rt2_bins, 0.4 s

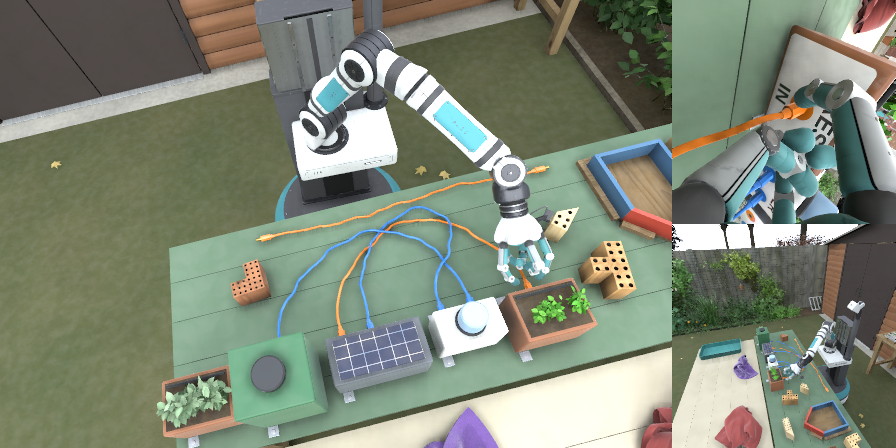R 684 392 59, 76 5 -64, 56 -55 62, 41, tips 0 30 96, 27 -9 147, 16 22 108, -17 23 146, 16 4 113. Base. Camera 986 -9 1028, -48 -1 -88, 16 98 -10

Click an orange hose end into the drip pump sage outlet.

0 90 138 156 128 128 167 191 128 128 128 128 128 128 128 128 128 128 128 128 128 128 128 128 128 128
